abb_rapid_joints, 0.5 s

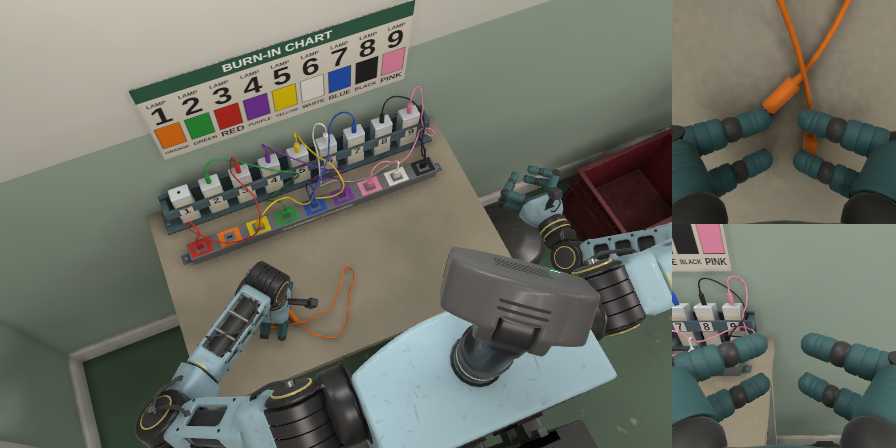R joints 16 91 -80 125 109 65 51, 419 -363 978, 100 0 -9, 0 -100 0, 22, tips 19 -19 109, 19 20 109, -19 19 109, -19 -19 109. L joints 24 52 -58 112 48 -81 25, 362 215 807, 0 0 -100, -89 45 0, 17, tips 19 17 109, 19 -17 109, -19 -17 109, -19 15 108. Torso joints 771. Base. Camera -37 220 2125, 39 -14 -91, -37 -93 -1
T_ROB_R: MoveAbsJ [16.2,90.6,-80.3,125.1,108.8,65.2,51.1], vmax, fine, tool0;
T_ROB_R: g_MoveTo 22.2;
T_ROB_R: Set_thumb [18.6,-18.8,109.1];
T_ROB_R: Set_index [18.6,19.5,109.0];
T_ROB_R: Set_middle [-18.6,19.0,109.0];
T_ROB_R: Set_ring [-18.6,-19.1,108.9];
T_ROB_L: MoveAbsJ [24.4,52.0,-58.3,111.5,47.6,-80.8,25.1], vmax, fine, tool0;
T_ROB_L: g_MoveTo 17.3;
T_ROB_L: Set_thumb [18.6,16.7,109.3];
T_ROB_L: Set_index [18.6,-16.8,108.9];
T_ROB_L: Set_middle [-18.6,-16.7,108.9];
T_ROB_L: Set_ring [-18.6,15.2,107.9];
Set_torso [771.5];
Set_base [0.0,0.0,0.0];

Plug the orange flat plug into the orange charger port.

T_ROB_R: g_MoveTo 22.3;
T_ROB_R: Set_thumb [18.6,-19.5,108.8];
T_ROB_R: Set_index [18.6,20.4,109.2];
T_ROB_R: Set_middle [-18.6,19.4,108.8];
T_ROB_R: Set_ring [-18.6,-19.0,108.8];
T_ROB_L: MoveAbsJ [21.8,54.9,-58.3,114.1,47.1,-78.8,26.3], vmax, fine, tool0;
T_ROB_L: g_MoveTo 17.7;
T_ROB_L: Set_thumb [18.6,16.9,109.4];
T_ROB_L: Set_index [18.6,-17.0,109.1];
T_ROB_L: Set_middle [-18.6,-17.0,109.0];
T_ROB_L: Set_ring [-18.6,18.3,110.1];
